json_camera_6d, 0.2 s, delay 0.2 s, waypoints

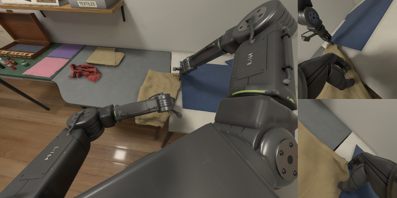R 234 -168 749, 0 58 82, 19 -80 57, 29, tips 13 11 105, 13 68 105, 5 37 63, -8 34 56, -18 33 50. L 121 55 596, 1 58 82, -50 71 -50, 25, tips 13 -22 104, 18 -59 105, 4 -60 105, -11 -56 102, -23 -58 92. Base. Head -26 54. Camera 535, 0 -58 -82
{"right": {"position": [0.234, -0.168, 0.749], "rotation": [-0.981, -0.157, 0.111, 0.192, -0.800, 0.569], "gripper": 0.029, "thumb": [0.013, 0.011, 0.105], "index": [0.013, 0.068, 0.105], "middle": [0.005, 0.037, 0.063], "ring": [-0.008, 0.034, 0.056], "little": [-0.018, 0.033, 0.050]}, "left": {"position": [0.121, 0.055, 0.596], "rotation": [0.867, 0.404, -0.292, -0.499, 0.710, -0.498], "gripper": 0.025, "thumb": [0.013, -0.022, 0.104], "index": [0.018, -0.059, 0.105], "middle": [0.004, -0.060, 0.105], "ring": [-0.011, -0.056, 0.102], "little": [-0.023, -0.058, 0.092]}, "base": [0.000, 0.000, 0.000], "head": [-0.451, 0.950]}

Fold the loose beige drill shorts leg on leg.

{"right": {"position": [0.234, -0.171, 0.745], "rotation": [-0.982, -0.158, 0.103, 0.189, -0.803, 0.566], "gripper": 0.029, "thumb": [0.013, 0.010, 0.105], "index": [0.013, 0.068, 0.106], "middle": [0.005, 0.037, 0.063], "ring": [-0.008, 0.034, 0.055], "little": [-0.018, 0.033, 0.049]}, "left": {"position": [0.121, 0.052, 0.592], "rotation": [0.867, 0.404, -0.292, -0.498, 0.710, -0.498], "gripper": 0.026, "thumb": [0.013, -0.020, 0.104], "index": [0.018, -0.059, 0.104], "middle": [0.004, -0.059, 0.105], "ring": [-0.011, -0.053, 0.102], "little": [-0.023, -0.056, 0.092]}, "base": [0.000, 0.000, 0.000], "head": [-0.458, 0.950]}
